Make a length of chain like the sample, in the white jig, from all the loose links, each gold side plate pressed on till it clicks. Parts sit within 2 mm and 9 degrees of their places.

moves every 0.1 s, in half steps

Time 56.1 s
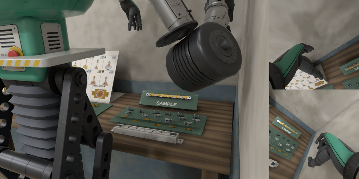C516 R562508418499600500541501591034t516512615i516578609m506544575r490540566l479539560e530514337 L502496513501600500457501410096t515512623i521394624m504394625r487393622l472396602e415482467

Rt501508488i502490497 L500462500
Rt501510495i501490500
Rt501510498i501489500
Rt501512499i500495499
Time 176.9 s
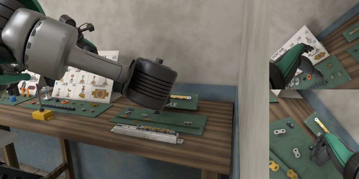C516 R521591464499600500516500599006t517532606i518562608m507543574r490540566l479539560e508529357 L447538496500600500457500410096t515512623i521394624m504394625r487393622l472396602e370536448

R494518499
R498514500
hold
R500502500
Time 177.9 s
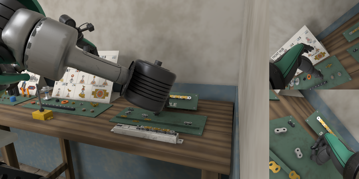C516 R520594464500600500516500599001t517535607i518559608m507543574r490540566l479539560e508530357 L447538496500600500457500410096t515512623i521394624m504394625r487393622l472396602e370536448

Rt501501498i501497498m500500499r500500499l500500499
Rt501504497i501495497m500500497r500500497l500500497
Rt501506497i501494497l501500497
Rm500500497r500500497
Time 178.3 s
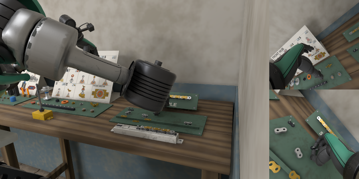C516 R520594464500600500516500599002t518534606i518558607m507543571r490540563l479539557e508530357 L447538496500600500457500410096t515512623i521394624m504394625r487393622l472396602e370536448

R500492500t500507497i501493497m500500497r500500497l501501497
R500480500m500500497
R498464496m500500497r500500497
R491456487500502500500m500500497r500501497l500500498
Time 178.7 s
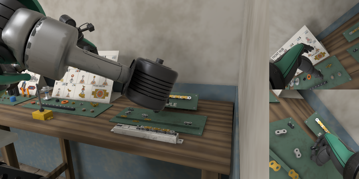C516 R520590463500600500516500599002t517534607i518558607m507543567r490540560l479540554e509529357 L447538496500600500457500410096t515512623i521394624m504394625r487393622l472396602e370536448

R483456472500504500500
R473462455500508500500t501507496m500500497r500501497l500500498
R461474437500512502500
R452488426500514502500
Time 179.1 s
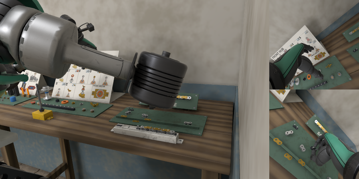C516 R514583453500600500523500597002t517534607i518558607m507543564r490541557l479540552e511525347 L447538496500600500457500410096t515512623i521394624m504394625r487393622l472396602e370536448

R449498418498514502500m500501498r499501499l500501499
R447500416498514500500
R447500416500514500500
R447500416500516502500m500501500r500502499l500501499
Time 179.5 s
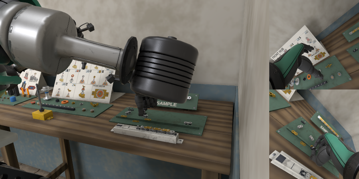C516 R504583436500600500532500595002t518534607i518558607m507544563r490542556l478541551e513518333 L447538496500600500457500410096t515512623i521394624m504394625r487393622l472396602e370536448

R451502420498514502500
R454504428498514502500
R462506443498510502500
R474506461500506500500
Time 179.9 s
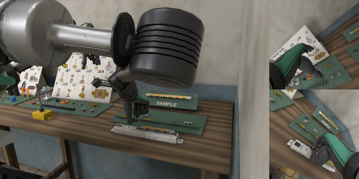C516 R495584423499600500541500591003t518534607i518558607m507545563r490543556l478542551e513509324 L447538496500600500457500410096t515512623i521394624m504394625r487393622l472396602e370536448

R488506479500504500500
R495502491
R498500498498500502500
hold
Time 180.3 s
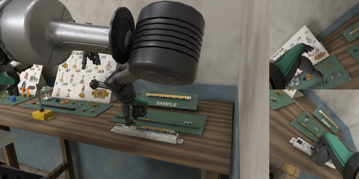C516 R494584421499600500542501591003t518534607i518558607m507545563r490543556l478542551e512507323 L447538496500600500457500410096t515512623i521394624m504394625r487393622l472396602e370536448

hold
R502508504
R501518508498500500500
R501524508
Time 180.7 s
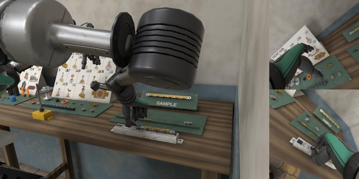C516 R494586422499600499541502591003t518534607i518558607m507545563r490543556l478542551e512509323 L447538496500600500457500410096t515512623i521394624m504394625r487393622l472396602e370536448

R502520504
R500514500
hold
R500502498
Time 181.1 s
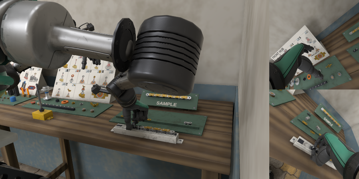C516 R494589422499600499541502591003t518534607i518558607m507545563r490543556l478542551e512512324 L447538496500600500457500410096t515512623i521394624m504394625r487393622l472396602e370536448

R500500500
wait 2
Rt500504498i500497499
Rt500501500i500500501
Rt500499500i500501500
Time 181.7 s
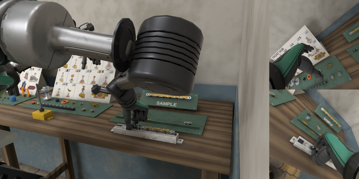C516 R494589422499600499541502591003t517534607i518558608m507545563r490543556l478542551e512512324 L447538496500600500457500410096t515512623i521394624m504394625r487393622l472396602e370536448

Rt500498500i500502500
Rt500497501i500503500
Rt500498500i499504500m500499502r500499501l500499501
hold
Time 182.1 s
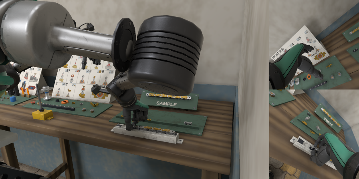C516 R494589422499600499541502591006t517532607i518561608m507545563r490543556l478541551e512512324 L447538496500600500457500410096t515512623i521394624m504394625r487393622l472396602e370536448

Rt500499500
R500492500t500499500r500500501
R500476500m500500501r500500501l501500501
R500468504500496500500m500500503r500499504
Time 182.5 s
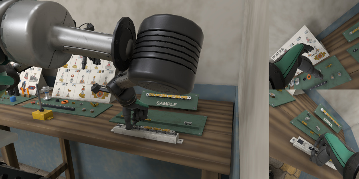C516 R494587422499600499541502591008t517531607i518563608m507544565r490542557l478541552e512511324 L447538496500600500457500410096t515512623i521394624m504394625r487393622l472396602e370536448

R499474512500490500500m500500506r500499504l501499505
R497486530502478500500m499500506
R496496550500462500500m499500505r500500502l500499503
R494500570500448500500m500499503r500500502l500500502e503536545
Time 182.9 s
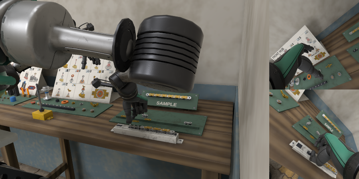C516 R494584428499600499528502596008t517531607i518563608m506544571r490541561l478539556e513512326 L447538496500600500457500410096t515512623i521394624m504394625r487393622l472396602e370536448

R493500584500438500500m500500502r500500502l500500502
R494498590502432500500m500500502r500500502
R492500592502428502500r500500502l500500502
R491502594502428500500r500500502
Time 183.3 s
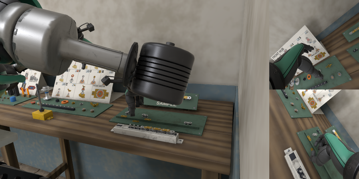C516 R492584445499600498482502598008t517531607i518563608m506543574r490541564l478539558e512521341 L447538496500600500457500410096t515512623i521394624m504394625r487393622l472396602e370536448

R491504594502428500500l501500501
R490508585502432500500r500499501
R491512578502438500500r500499501
R493516560502452498500
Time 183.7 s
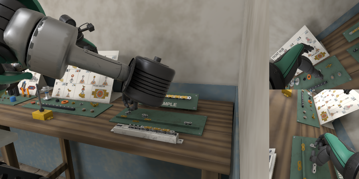C516 R491586463499600498439500579008t517531607i518563608m506543574r490540566l479539559e507529363 L447538496500600500457500410096t515512623i521394624m504394625r487393622l472396602e370536448

R495518542502468498500
R498516520500482498500
R499508508500492500500
hold
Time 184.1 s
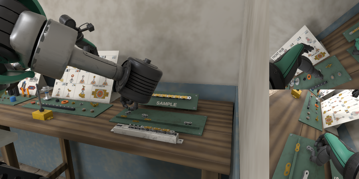C516 R490589469499600499427500568008t517531607i518563608m506543574r490540566l479539559e502531373 L447538496500600500457500410096t515512623i521394624m504394625r487393622l472396602e370536448

hold
hold
R495508493502500498500
R491516491
